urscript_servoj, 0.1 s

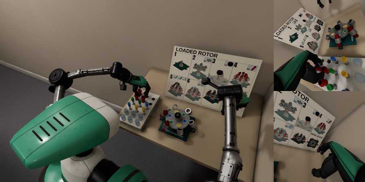R joints -10 126 43 88 99 -66 37, 647 -353 147, 0 -1 -100, 98 -20 0, 59, tips 15 10 124, 24 83 126, 6 84 125, -10 40 66, -21 39 59. L joints 128 49 -88 111 91 -65 23, 556 66 65, 0 0 -100, -74 67 0, 20, tips 15 -29 124, 23 -65 126, 6 -65 125, -10 -41 65, -22 -40 59. Torso joints 80. Base. Camera 85 -391 806, 47 49 -73, 62 -78 -12
servoj([-0.1659, 2.2076, 0.7450, 1.5303, 1.7291, -1.1432, 0.6389]) # right
rq_move(99) # right
set_thumb([0.015, 0.010, 0.124]) # right
set_index([0.024, 0.083, 0.126]) # right
set_middle([0.006, 0.084, 0.125]) # right
set_ring([-0.010, 0.040, 0.066]) # right
set_little([-0.021, 0.039, 0.059]) # right
servoj([2.2259, 0.8573, -1.5361, 1.9371, 1.5929, -1.1329, 0.4026]) # left
rq_move(201) # left
set_thumb([0.015, -0.029, 0.124]) # left
set_index([0.023, -0.065, 0.126]) # left
set_middle([0.006, -0.065, 0.125]) # left
set_ring([-0.010, -0.041, 0.065]) # left
set_little([-0.022, -0.040, 0.059]) # left
set_torso([0.080])
set_base([0.000, 0.000, 0.0000])

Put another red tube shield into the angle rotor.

servoj([-0.1640, 2.2072, 0.7449, 1.5321, 1.7282, -1.1439, 0.6399]) # right
set_middle([0.006, 0.083, 0.126]) # right
servoj([2.2248, 0.8572, -1.5364, 1.9403, 1.5896, -1.1314, 0.4063]) # left
set_thumb([0.015, -0.030, 0.124]) # left
set_ring([-0.010, -0.041, 0.066]) # left
set_little([-0.021, -0.040, 0.059]) # left
set_base([0.000, 0.000, 0.0002])
